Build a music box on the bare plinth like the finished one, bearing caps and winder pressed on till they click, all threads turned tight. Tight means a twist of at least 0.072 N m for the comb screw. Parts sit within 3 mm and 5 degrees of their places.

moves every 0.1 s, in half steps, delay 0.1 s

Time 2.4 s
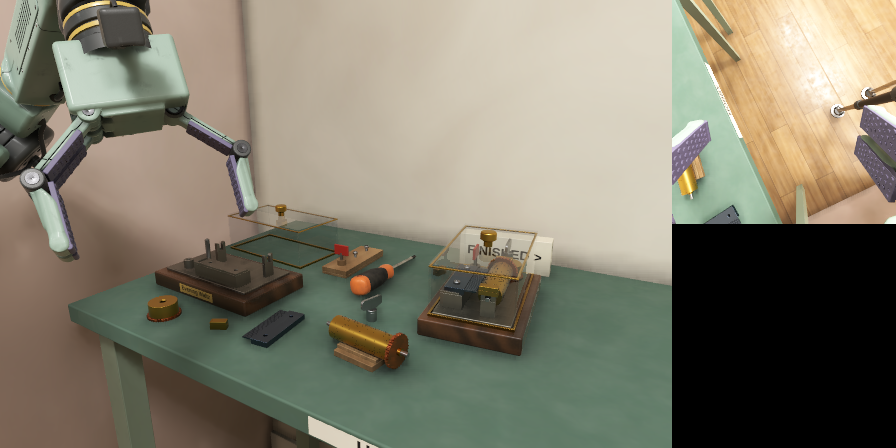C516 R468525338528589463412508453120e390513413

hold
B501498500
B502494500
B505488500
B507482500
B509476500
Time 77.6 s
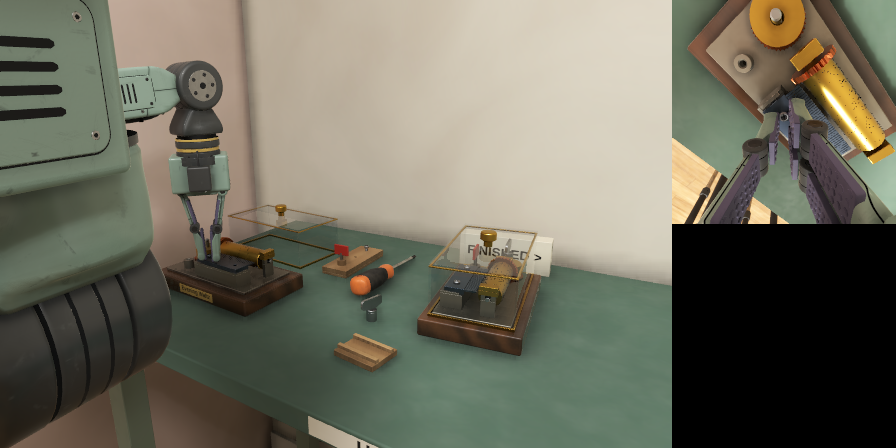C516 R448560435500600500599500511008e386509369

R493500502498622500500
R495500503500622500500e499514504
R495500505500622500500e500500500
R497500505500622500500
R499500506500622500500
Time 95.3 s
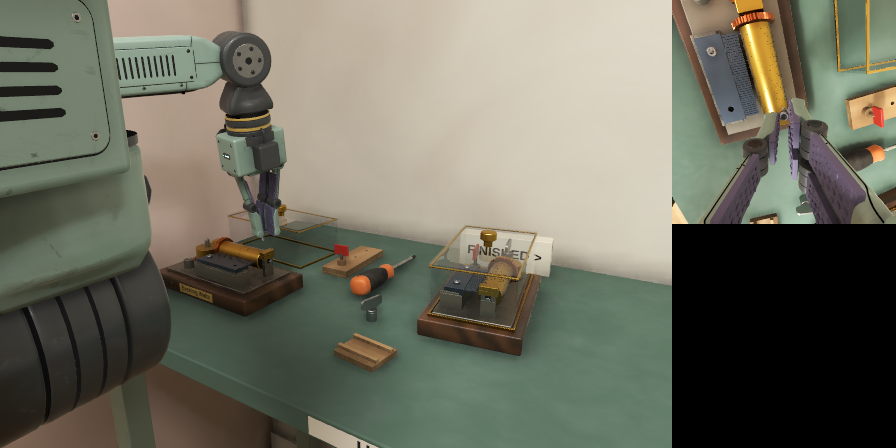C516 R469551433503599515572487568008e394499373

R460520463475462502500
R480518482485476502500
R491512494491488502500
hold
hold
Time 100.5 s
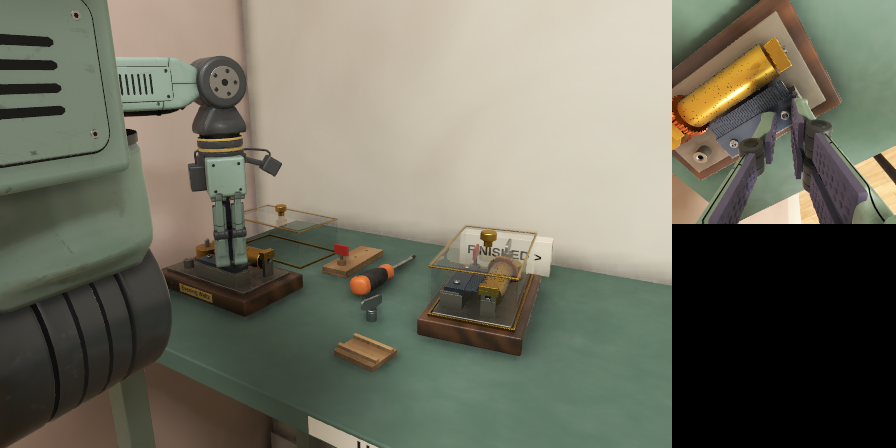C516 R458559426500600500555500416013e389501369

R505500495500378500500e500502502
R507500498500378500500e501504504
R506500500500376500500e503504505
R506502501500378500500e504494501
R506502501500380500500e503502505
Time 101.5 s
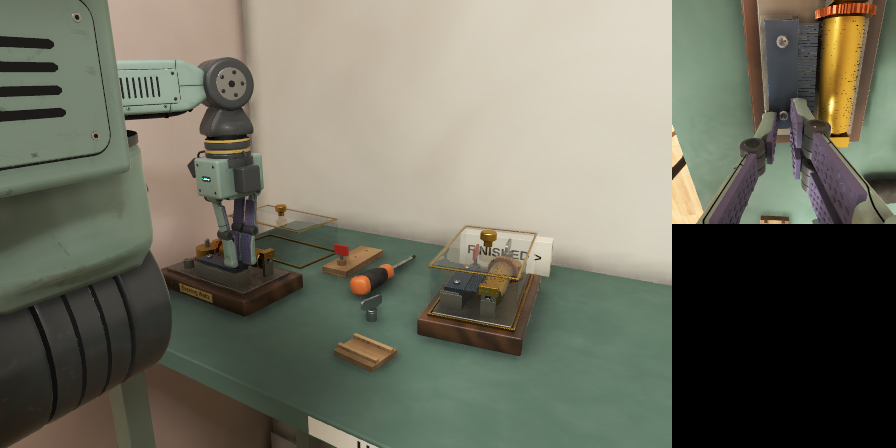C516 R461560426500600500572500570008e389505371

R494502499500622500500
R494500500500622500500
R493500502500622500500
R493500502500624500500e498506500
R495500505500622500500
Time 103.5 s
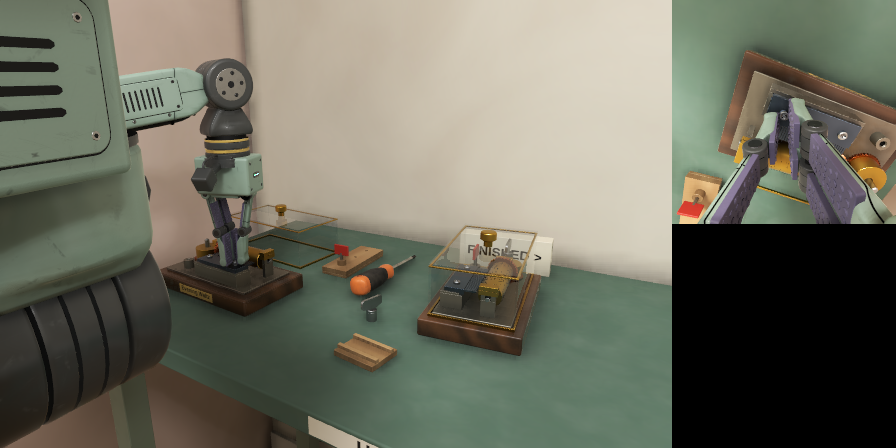C516 R460560428500600500405500532008e389513375

hold
R500500500500492500505
R498500501500450500500
R494498500500404500500
R494496499500382500500
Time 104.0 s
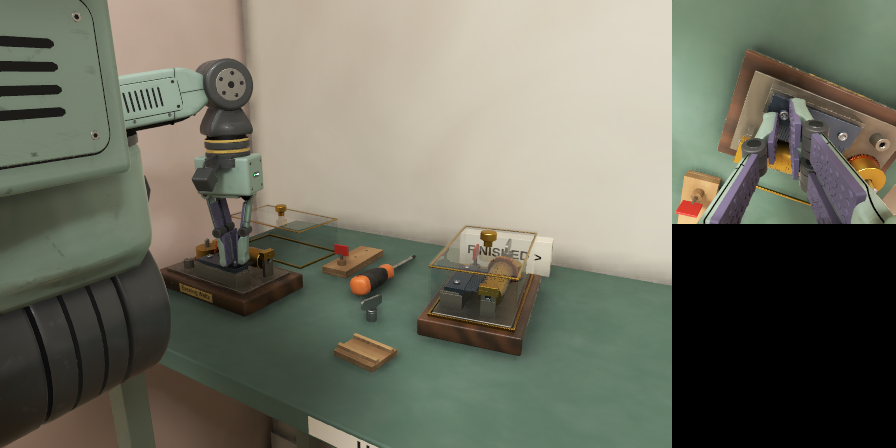C516 R460560429500600500400500508013e389511374

R494496499500380500500
R494498499502378500500
R495500495500380500500e501460482
R496498493500378500500
R498498493500378500500e497486489
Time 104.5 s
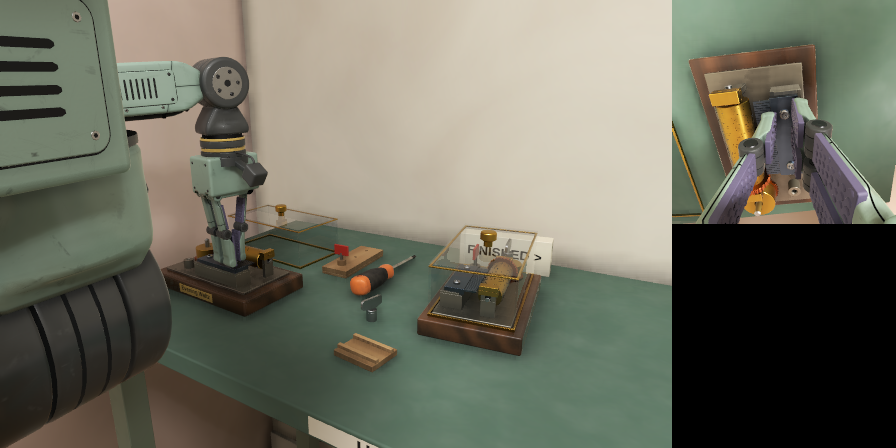C516 R459560428500600500449500414013e390501370

R499500496502380500500e496496493
R499502496500376500500e494510499
R501500494500380500500e499500498
R504500493500378500500e499498498
R503500495500376500500e500496498
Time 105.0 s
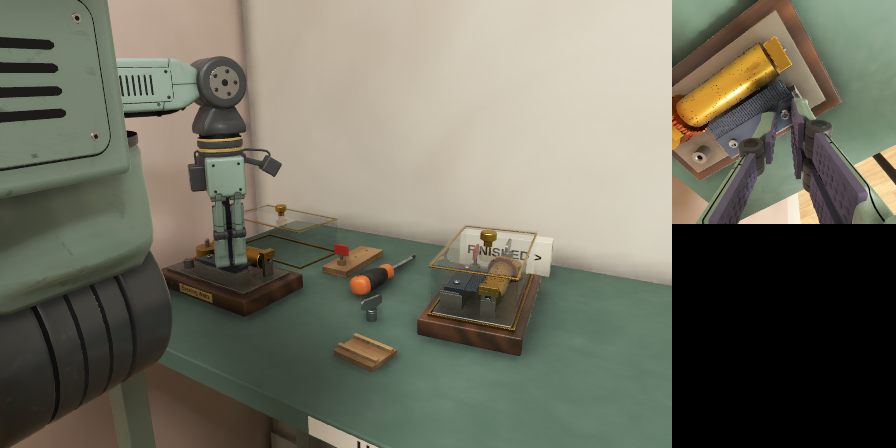C516 R458560426500600500545500411013e389501369

R505500497500378500500e498506501
R507500498500380500500e501502502
R507500498500376500500e505494503
R506502500500380500500e503500505
R506502501500380500500e503502505
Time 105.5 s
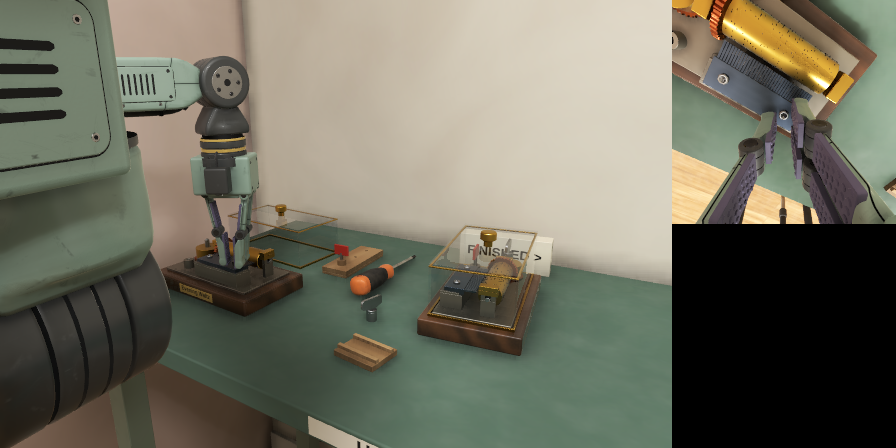C516 R460560425500600500600500503013e389501369

R505504503500378500500e502508507
R503502503500392500494
R502502500500480500500
R496500499500568500500
R495500497500614500500e490540508
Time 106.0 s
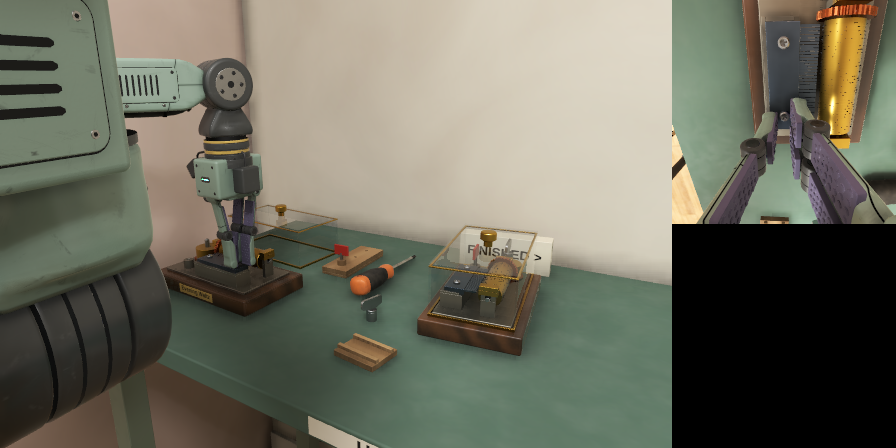C516 R461560426500600500572500570008e389503370

R494500499500622500500
R494500499500620500500
R494500500500622500500
R493500502500624500500
R493500502500622500500e499516504
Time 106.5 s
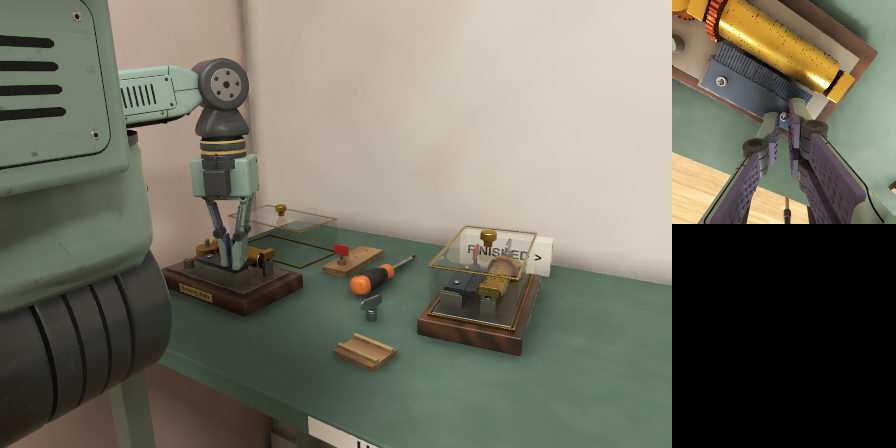C516 R459560426500600500597500477008e388511372

R495500505500620500500e500502500
R497500505500622500500
R497500505500622500500e502496500
R498500508500622500500e502492500
R500500506500622500500e501508504
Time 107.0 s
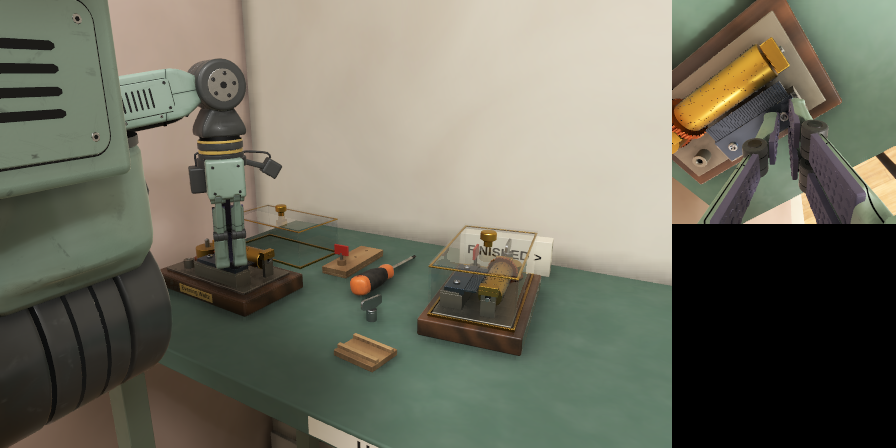C516 R458560427500600500522500402008e388513372

R500500506500622500500e503504505
R502500507500622500500e503496503
R505500505500622500500
R505500505500620500500e503504505
R505500503500622500500e504490501
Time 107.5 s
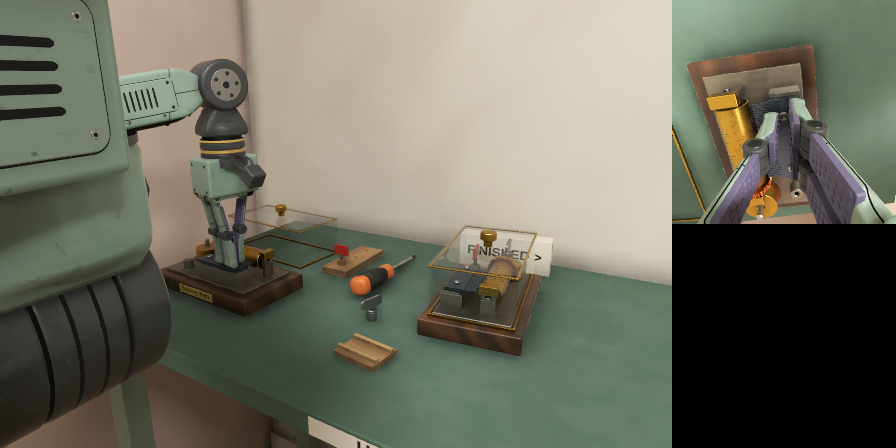C516 R459560428500600500422500438008e388514374

R506500501502624500500
R506500501500606500505
R502498500500524500500
R496498501500432500500
R494498499500386500500
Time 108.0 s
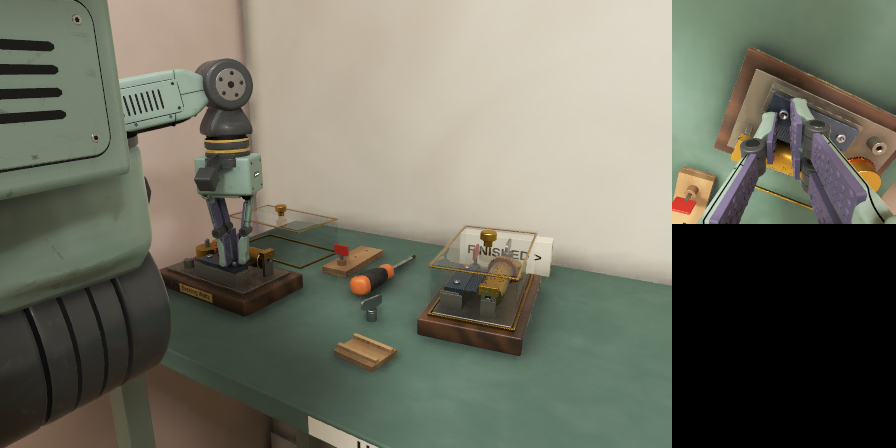C516 R460560429500600500400500508013e389514375

R494498499500378500500
R495498497502378500500e498460483
R495498495502380500500
R495498495500376500500
R497500495500376498500
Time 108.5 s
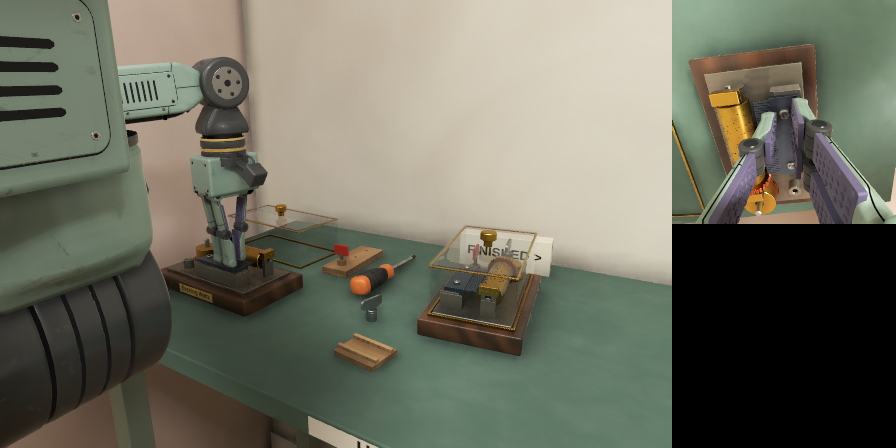C516 R459560428499600500448500415013e389504371

R500500494500376498500e501476488
R500500492500378500500e500490494
R501500494500378500500e499500498
R503500495500378500500e498504500
R503500495500380500500e500494498
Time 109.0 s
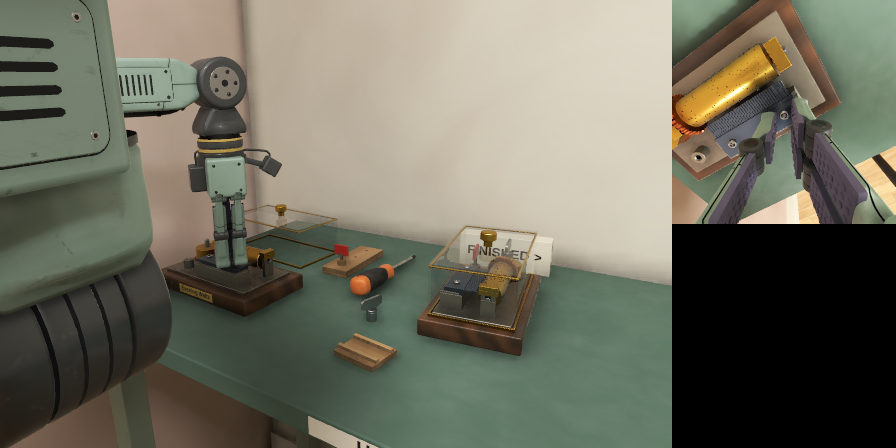C516 R459560426500600500555500416013e389501369

R505500495500376500500e501500502
R505500497500380500500e503498503
R506500500500380500500e502508507
R506500501500378500500
R506502501500380500500e503504505
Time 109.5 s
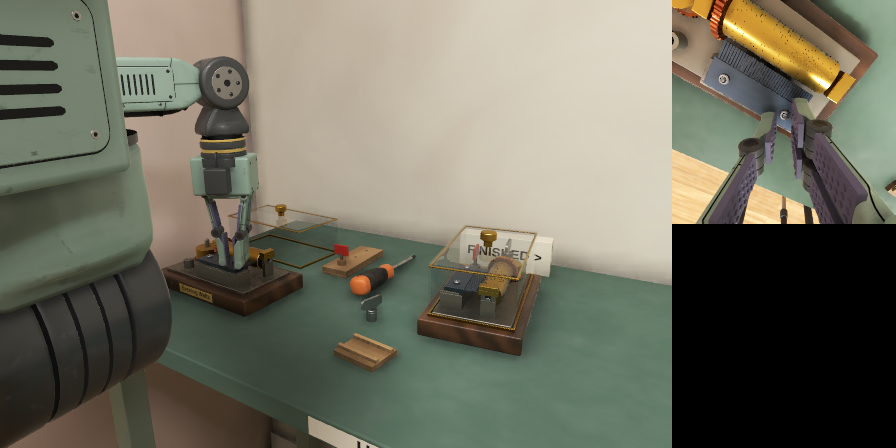C516 R460560425500600500600500503013e389501369

R505504503500378500500e505500505
R505504503500394500494e503502505
R500502500500476500500
R497500497500566500500e492534508
R495500497500612500500
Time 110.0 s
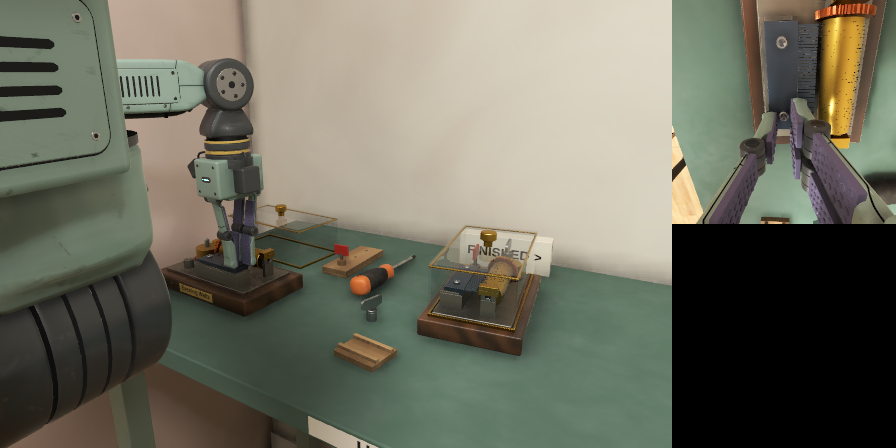C516 R461560426500600500566500575009e390502370

R494500499500620500500
R494500500500622500497
R494500500500620500500
R493500502500622500500
R495500505500620500500e498506500
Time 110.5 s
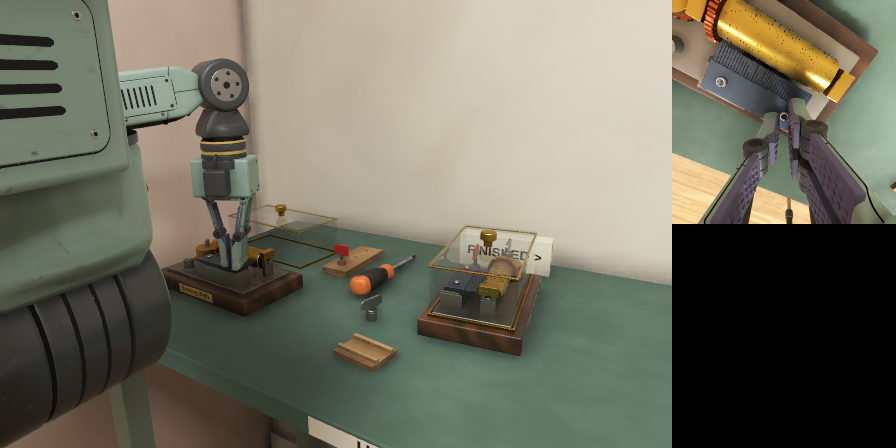C516 R459560425500600500597500477008e388512372

R495500505500624500500
R497500505500622500500e501510504
R498500508500620500500e502494500
R498500508500624500500e502494500
R500500508500622500500e503504505
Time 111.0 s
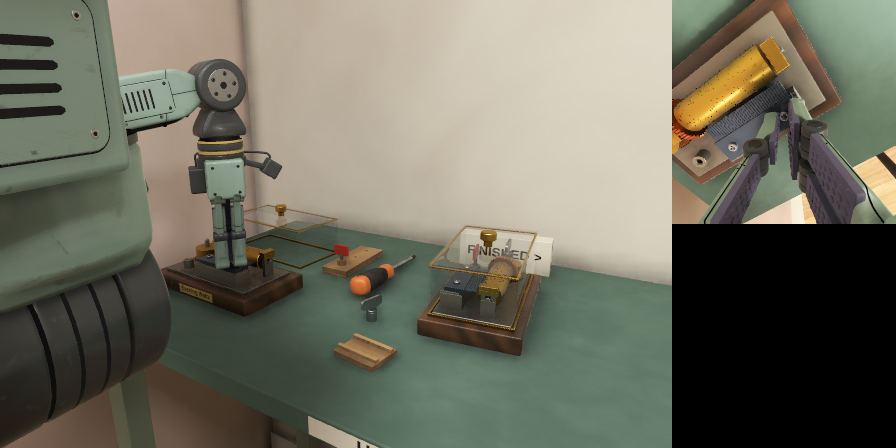C516 R458560427500600500510500401008e388514373

R502500507500620500500e505492503
R502500507500622500500
R505500505500622500500e502512507
R505500503500620500500e502492500
R505500503500622500500
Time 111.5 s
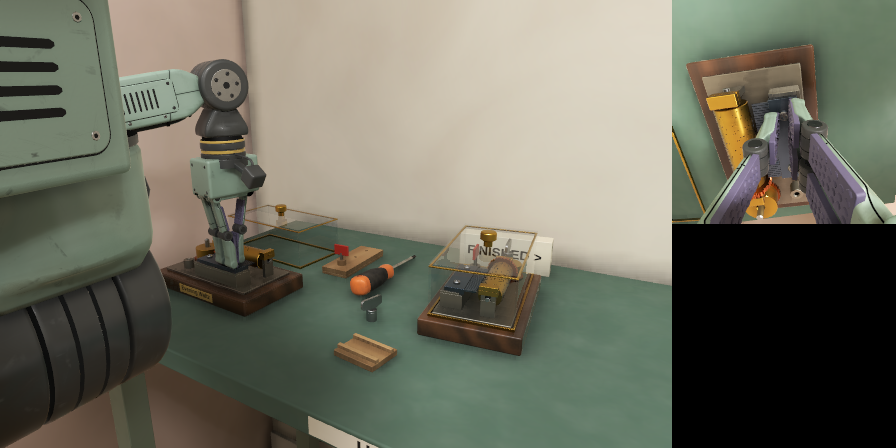C516 R459560428500600500422500438008e389515374

R506500501500624500500e501510504
R506500501500614498500
R504500501500572498500
R502500500500526500500
hold
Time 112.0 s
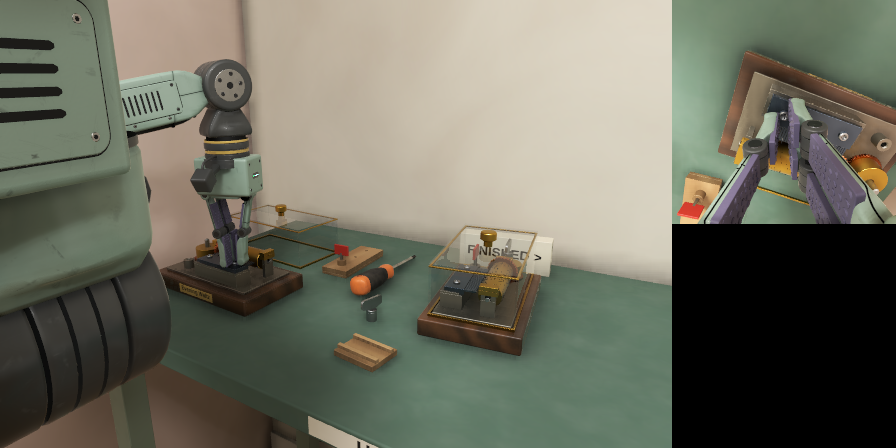C516 R460560428500600500405500532008e389517375

hold
R498498501500448500506e498450483
R496498501502400500500
R494496500502378500500
R494498499500378500500e497476487
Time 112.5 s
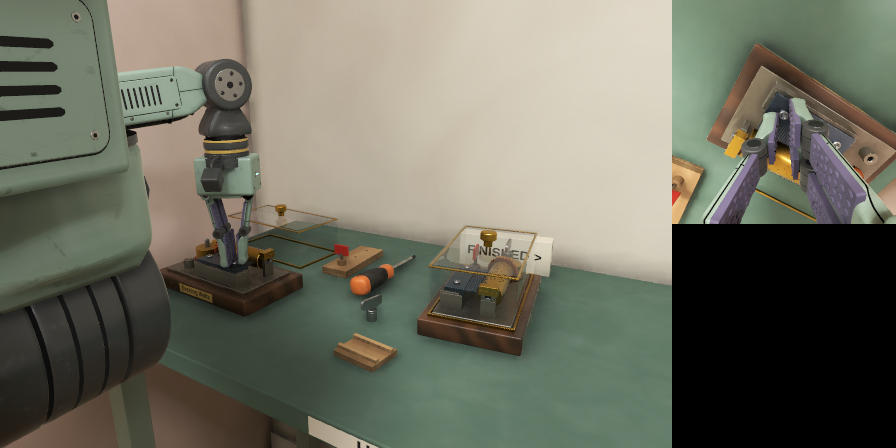C516 R460560428500600500401500487014e389508372

R492498498500378500500
R495498495500378500500
R497498495500380500500
R498500493500380500500e501480490
R498500493500378500500e495504497
